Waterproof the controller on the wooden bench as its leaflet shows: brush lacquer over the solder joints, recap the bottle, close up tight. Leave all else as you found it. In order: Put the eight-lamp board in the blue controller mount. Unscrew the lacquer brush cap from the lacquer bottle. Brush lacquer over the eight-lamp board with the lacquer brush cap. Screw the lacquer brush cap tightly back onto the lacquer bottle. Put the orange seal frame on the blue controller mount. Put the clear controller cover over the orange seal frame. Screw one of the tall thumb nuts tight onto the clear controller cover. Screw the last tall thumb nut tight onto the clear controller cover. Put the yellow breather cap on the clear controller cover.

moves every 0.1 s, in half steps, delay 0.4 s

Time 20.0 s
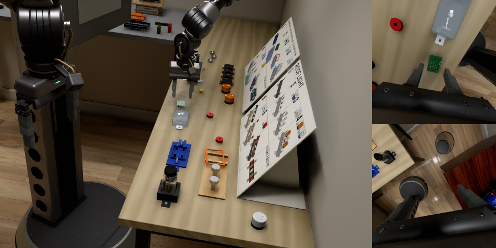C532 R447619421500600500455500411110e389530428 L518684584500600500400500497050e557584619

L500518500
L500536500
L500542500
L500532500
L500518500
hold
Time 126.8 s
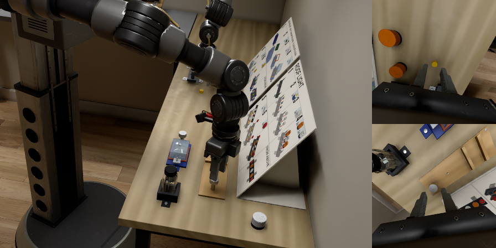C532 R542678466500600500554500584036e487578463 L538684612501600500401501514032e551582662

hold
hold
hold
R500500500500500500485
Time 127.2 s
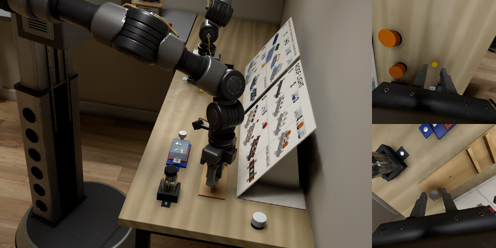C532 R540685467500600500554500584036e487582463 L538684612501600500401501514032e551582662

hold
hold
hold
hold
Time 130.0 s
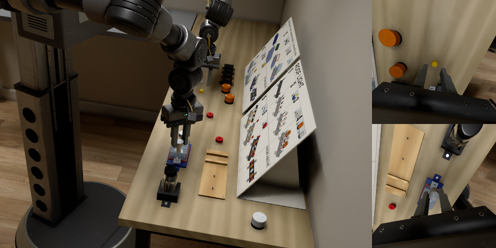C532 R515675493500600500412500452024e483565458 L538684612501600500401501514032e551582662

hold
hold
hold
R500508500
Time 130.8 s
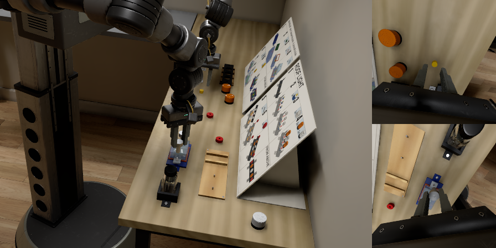C532 R515675494500600500413500451024e484565459 L538684612501600500401501514032e551582662

hold
hold
hold
hold
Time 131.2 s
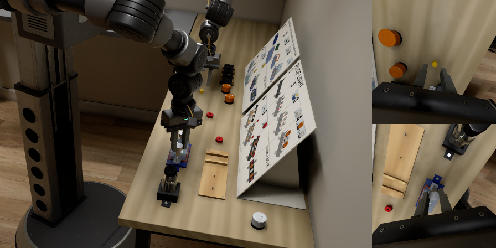C532 R515679494500600500413500452024e484568459 L538684612501600500401501514032e551582662

R498500499
R498504499500498500500
R498508499
R500510500
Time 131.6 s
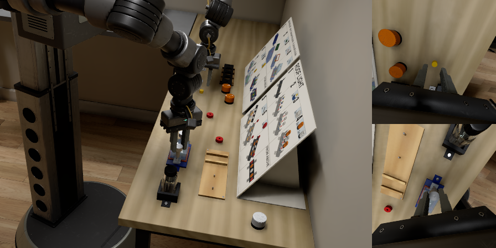C532 R515679494500600500413500451024e484569459 L538684612501600500401501514032e551582662

R500510500
R500510500
R500510500
R500508500
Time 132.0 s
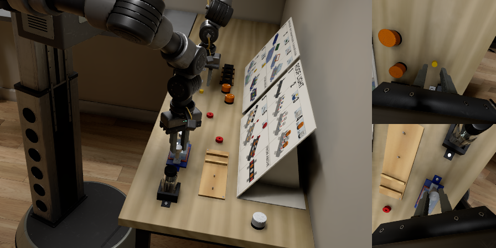C532 R515680494500600500413500451024e484569459 L538684612501600500401501514032e551582662

hold
hold
R500502500502546501500
R500500500502594501500e486536475
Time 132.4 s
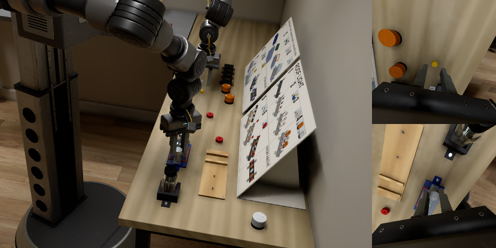C532 R515682493500600500413500451024e484571459 L538684612501600500401501514032e551582662

R500500500500614500500
R500500500500618500500
R500500500500616500500
R500500500500618500500
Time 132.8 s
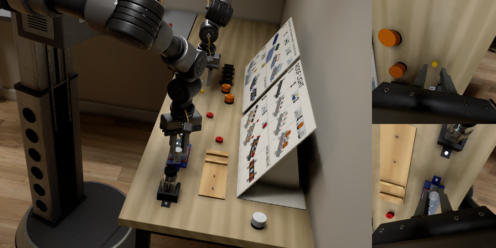C532 R515682493500600500405500470024e484572459 L538684612501600500401501514032e551582662

R500500500500618500500
R502500501500618500500
R502500501500614500500e495516496
R502500501500616500500
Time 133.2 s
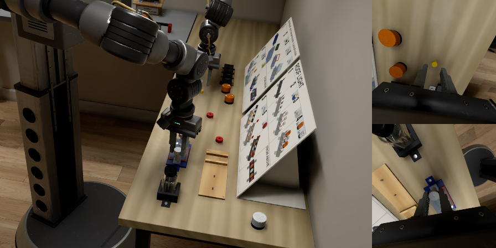C532 R515682493500600500413500550024e482579455 L538684612501600500401501514032e551582662

R502500501500618500500
R503500499500616500500
R503500499500614500500e495512496
R503500499500618500500e498508499
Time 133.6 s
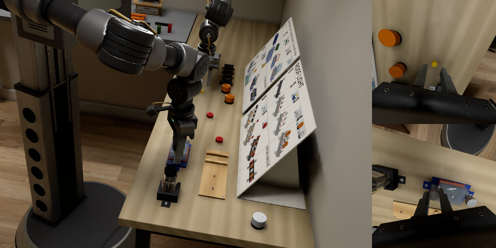C532 R514682494500600500479500598024e480584453 L538684612501600500401501514032e551582662

R501500498498618499500e502494501
R501500498498616499500
R501500498500616500500e502494501
R501500498500614500500e500496500
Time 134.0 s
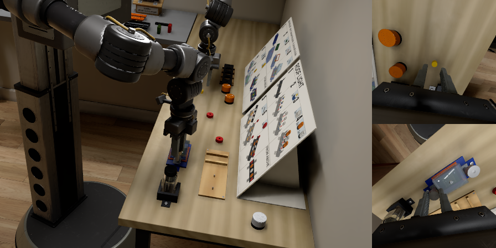C532 R515682494500600501558500581024e479588452 L538684612501600500401501514032e551582662

R501500498500616500500
R501500498500616500500e500500500
R501500498500616500500e502494501
R499500497499616502500e505494504
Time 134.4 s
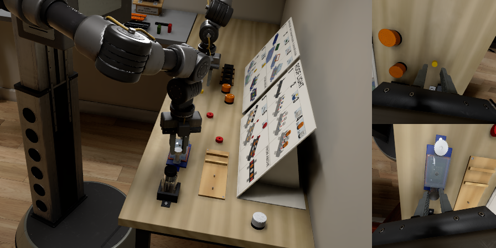C532 R515682494500600501599500511024e478588452 L538684612501600500401501514032e551582662

R499500497499616502500e500500500
R499500497500616500500e500500500
R499500497500616500500e502494501
R498500499500608500506
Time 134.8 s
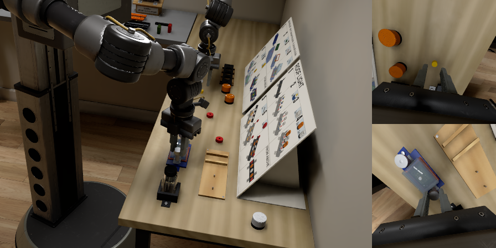C532 R515682494500600501575500434024e478588452 L538684612501600500401501514032e551582662

R498500499499576502500
hold
R500502500500466500500e505490504
R499500502500414500500
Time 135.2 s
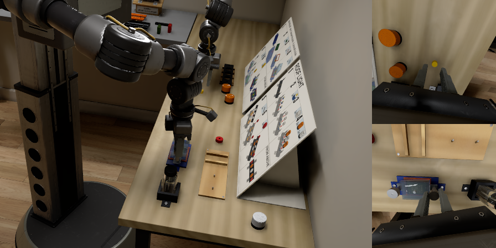C532 R515682494500600500502500400024e478588452 L538684612501600500401501514032e551582662

R499498502500390500500
R500500500500384500500e507474505
R501500498500384500500
R500500500501382498500
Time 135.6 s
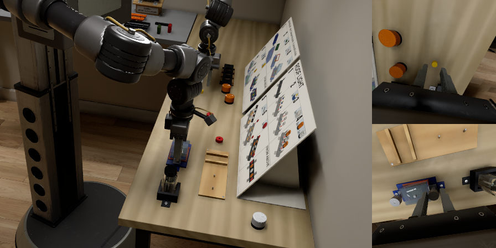C532 R515682493500600500497500400030e478589452 L538684612501600500401501514032e551582662

R499500502500384500500e506476507
R500498500500386500500
R500498500500384500500e512468513
R498500499500384500500
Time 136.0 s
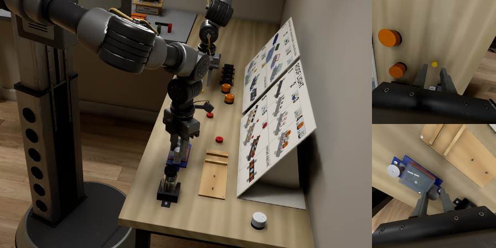C532 R515682493500600500572500430030e480584453 L538684612501600500401501514032e551582662

R498500499500384500500
R500500500500384500500
R501500498500386500500e503492503
R500498500500386500500e497502497 Le499502502
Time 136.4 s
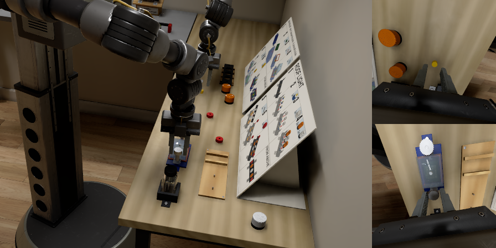C532 R515682494500600500600500506030e482578455 L538684612501600500401501514032e551582662

R500498500500386500500
R500500500501382498500e499498497
R500502500500384500500e499502497 Le500500500
R497500501500382500500e498506495
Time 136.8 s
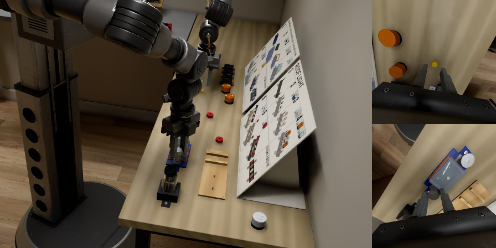C532 R515682493500600500563500578030e483574457 L538684612501600500401501514032e551582662

R500498500500382500500
R500500500500384500500e501500498
R500500500500384500500e500502500
R498500499500384500500e498504495
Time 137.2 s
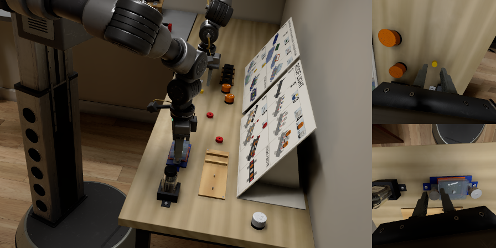C532 R515682494500600500485500599030e483575457 L538684612501600500401501514032e551582662

R501500498500384500500e501498498
R500500500500386500500e502496501
R500500500500384500500e501500503
R500500500500390500491
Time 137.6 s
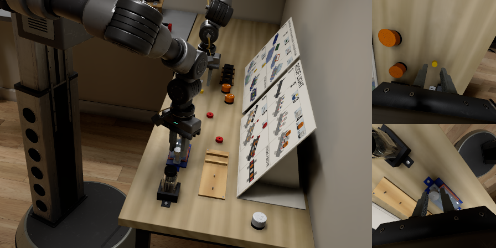C532 R515682494500600500416500554030e483575457 L538684612501600500401501514032e551582662

R500500500500424500500
R500498500500462500500
R499500502500488500500
hold
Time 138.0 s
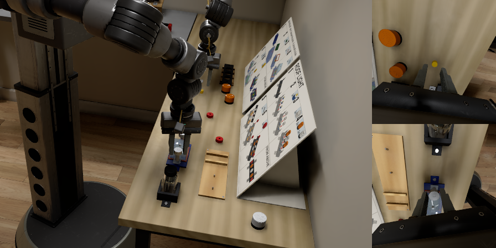C532 R515682494500600500401500485030e483574457 L538684612501600500401501514032e551582662

hold
hold
hold
R499500502502546501500
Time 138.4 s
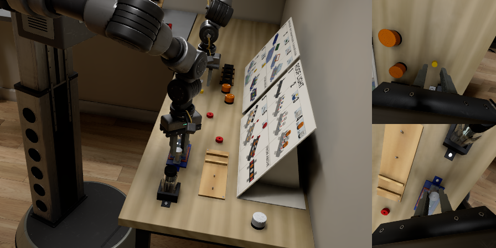C532 R515682493500600500413500451024e484573458 L538684612501600500401501514032e551582662

R499500502502592501500
R499500502500614500500
R499500502500618500500
R499500502500618500500
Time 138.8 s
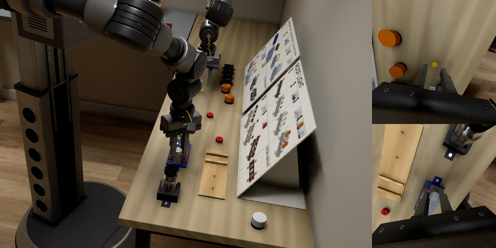C532 R515682493500600500411500454024e484573458 L538684612501600500401501514032e551582662

R501500503500618500500
R502500501500618500500
R502500501501618498500
R502500501501618498500
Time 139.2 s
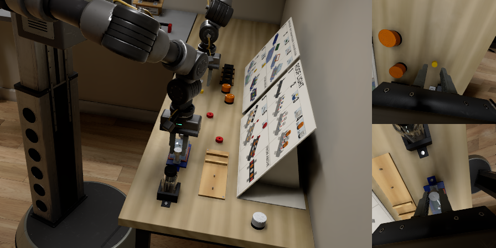C532 R515682493500600500405500531024e482578455 L538684612501600500401501514032e551582662

R502500501500618500500e492518493
R502500501500618500500
R503500499500618500500
R503500499501618498500e495508496
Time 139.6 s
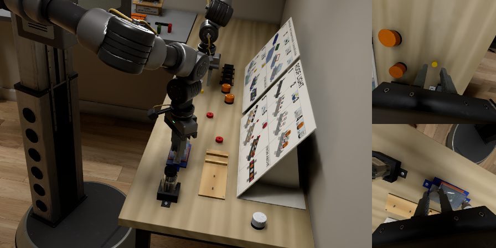C532 R514682493500600500459500591024e480584453 L538684612501600500401501514032e551582662

R503500499501618498500
R503500499500616500500e500498500
R503500497500618500500e502494501
R501500496500614500500e502496501
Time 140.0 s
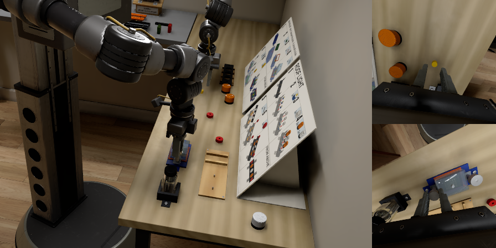C532 R514682494500600500540500591024e479588452 L538684612501600500401501514032e551582662

R501500496500616500500e502496501
R501500496500616500500
R501500496500616500500e500500500
R499500497499616502500e500498500
